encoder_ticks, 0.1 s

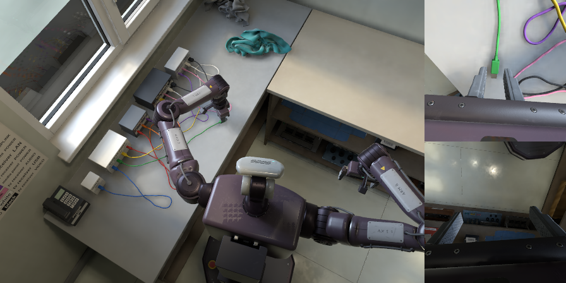R joints 3 121 3 135 -72 26 139, 329 -336 233, 0 0 -100, 0 100 0, 110. L joints 94 41 -115 76 -69 8 80, 555 294 54, 0 0 -100, 71 70 0, 27. Torso joints 707. Base. Camera -222 -42 1561, 38 20 -90, 30 -95 -8
2087,3421,2085,3585,1234,2342,3634,110,3120,2519,739,2909,1263,2143,2954,27,707,0,0,2048

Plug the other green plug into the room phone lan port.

2089,3420,2084,3586,1234,2342,3634,110,3083,2504,735,2881,1295,2131,2942,27,707,0,0,2048
